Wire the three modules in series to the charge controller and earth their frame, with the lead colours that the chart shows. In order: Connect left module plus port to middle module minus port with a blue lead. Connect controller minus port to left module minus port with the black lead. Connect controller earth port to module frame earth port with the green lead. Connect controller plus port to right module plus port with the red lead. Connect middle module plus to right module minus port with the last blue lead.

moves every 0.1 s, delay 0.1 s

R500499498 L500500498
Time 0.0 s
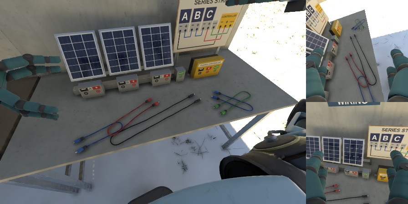C550 R565514359455531584589505546112t519434631i519566631m481566631r481434631e609568294 L443548305582546535521532408112t519566631i519434631m481434631r481566631e392585242 E477550

E510500
E534501
E563502
L499499499 E581502
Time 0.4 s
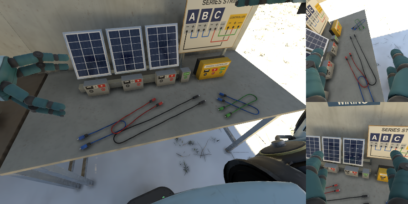C550 R575514354462531587592505539112t519434631i519566631m481566631r481434631e614568286 L448548309584546528514532406112t519566631i519434631m481434631r481566631e393585250 E481550

E578502
E555502
hold
hold
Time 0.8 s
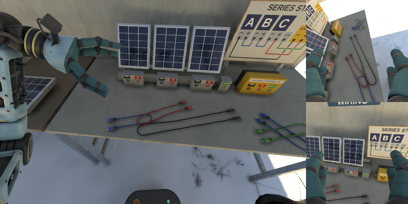C550 R608514326489531595599505510112t519434631i519566631m481566631r481434631e625568250 L474548322589546502486532406112t519566631i519434631m481434631r481566631e403584281 E499551

hold
hold
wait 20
R494501499501498501500t500504500i500496500m500496500r500504500 L501500497497499498500t500495500i500505500m500505500r500495500
R490503500501496503500t500512500i500488500m500488500r500512500 L503499496493498495500t500488500i500512500m500512500r500488500
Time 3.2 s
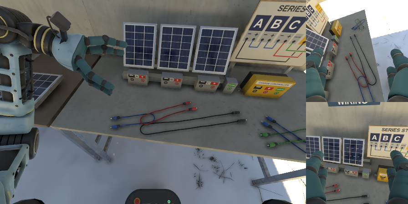C550 R610514324492531595600505507112t519434631i519566631m481566631r481434631e625568247 L476548322589546500484532407112t519566631i519434631m481434631r481566631e404584284 E500551

R486504500502494504500t500512500 L504499495489498493500t500488500i500512500m500512500r500488500
R484505500502492505500t500511500i500489500m500489500r500511500 L505498495486497492500t500489500i500511500m500511500r500489500
R476508500503489508500t500511499i500490499m500490499r500510499 L507498493479496489500t500489500i500511500m500511500r500489500
R468511500504485512500t500511495i500489498m500489498r500511498 L510497492472495485500t500489495i500511497m500511497r500489497
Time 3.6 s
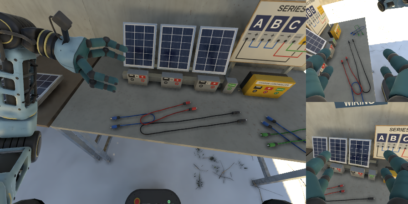C550 R605515324483528594598510515088t519449631i519553631m481553631r481447631e624571248 L478547321592538497489519402088t519551631i519447631m481447631r481553631e405587282 E500551

R462512500504482517500t500511489i500489493m500489493r500511493 L512496491464495482500t500489489i500511492m500511492r500489492
R459512499504480520500t500517483i500486486m500486486r500514486 L512495491460495480500t500483482i500514485m500514485r500486485
R460511497503480523500t500514485i500484483m500484483r500516483 L510495492457496480500t500486485i500516483m500516483r500484483
R461510496502481525500t500511489i500487486m500487486r500513486 L509495493456497481500t500489489i500513486m500513486r500487486
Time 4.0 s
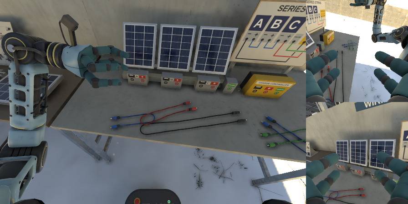C550 R593519325461519590591525534060t519464621i519540625m481540625r481460625e618581252 L482546318598518491495482402060t519536621i519461625m481461625r481539625e407594277 E500551

R464509495500482527500t500507494i500491490m500491490r500509490 L507496495456499482500t500493494i500509490m500509490r500491490
R466508495499482528500t500502498i500493494m500493494r500507494 L507497497456500483500t500498498i500506495m500506495r500494495
R468507495497483528500t500502498i500498497m500498497r500502497 L506498499455501484500t500498499i500502498m500502498r500498498
R470507495496484529500t500501499i500498498m500498498r500502498 L505499500455502485500t500498499i500502499m500502499r500498499
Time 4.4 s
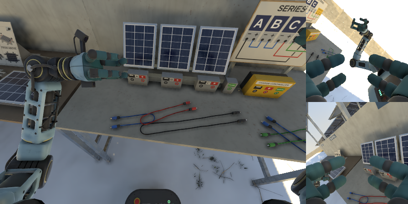C550 R578523323436498577564554554033t519475610i519525610m481525610r481475610e608594255 L486543317599487492486429431033t519525610i519475610m481475610r481525610e410601270 E500551

R473507495494486530500t500502499i500498499m500498499r500502499 L504500501455503485500t500493496i500510495m500510495r500490495
R475507496492486531500t500507497i500490495m500490495r500510495 L504501502455503485500t500497498i500504498m500504498r500496498
R478507497490487531500t500503499i500496498m500496498r500504498 L504503503454504486500t500501501i500499500m500499500r500501500
R480507500489488530500t500499501i500501501m500501501r500499501 L504505504454504486500i500496502m500496502r500504502e499508478
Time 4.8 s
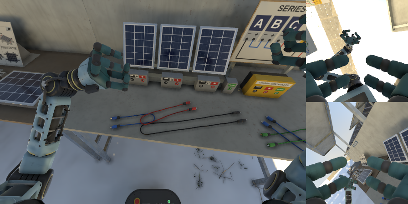C550 R568525322428477566528577558024t519480607i519520607m481520607r481480607e596605255 L487543318595468502469407480023t519520607i519480607m481480607r481520607e411606262 E500551

R483508504487490530500 L503507506454505487500e496505479
R485510509485490530500 L504509506455505487500e492501481
R487512514483491529500 L504511507455505487500
R487514518481492528500i500501500m500501500r500499500 L505513507454505487500
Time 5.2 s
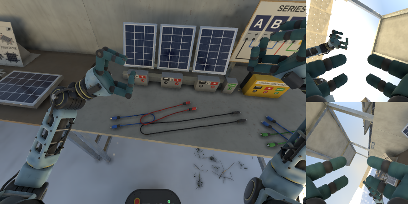C550 R562528324432460561488589544029t519477609i519522609m481522609r481478609e583612252 L489546321589459518455418535029t519523609i519477609m481477609r481523609e410608254 E500551

R487517520479493526500e476508490 L505515507454505488500
R487521521478494525500e478507489 L505517506454505488500
R485525522476495523500e482506488 L505520506454505488500
R483528522475496521500 L506523506454504489500
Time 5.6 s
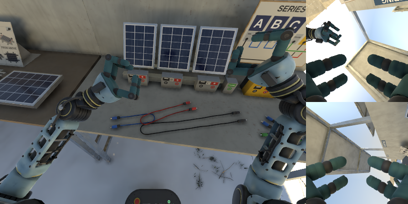C550 R557535332441455567455587519029t519477609i519523609m481523609r481477609e574616248 L491551325585461537449459576030t519523609i519477609m481477609r481523609e402604250 E500551

R481532522474496518500 L508525507454504490500
R480536521473497516500 L509527509454503490500
R479540520472498513500 L510531510453501491500
R477543517471499510500e483502494 L510534511453499492500
